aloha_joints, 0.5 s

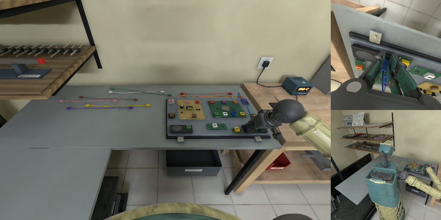R joints 144 114 43 135 -118 -86 38, 503 -544 932, 43 -10 -90, 21 98 -1, 16. Torso joints 632. Base. Head -12 42. Camera 130 -17 1487, 72 -16 -67, -21 -98 0
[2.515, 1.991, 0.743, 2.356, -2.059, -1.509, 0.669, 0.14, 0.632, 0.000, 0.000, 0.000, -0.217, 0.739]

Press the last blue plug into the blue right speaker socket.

[2.515, 1.976, 0.749, 2.351, -2.037, -1.521, 0.674, 0.00, 0.632, 0.000, 0.000, 0.000, -0.216, 0.739]
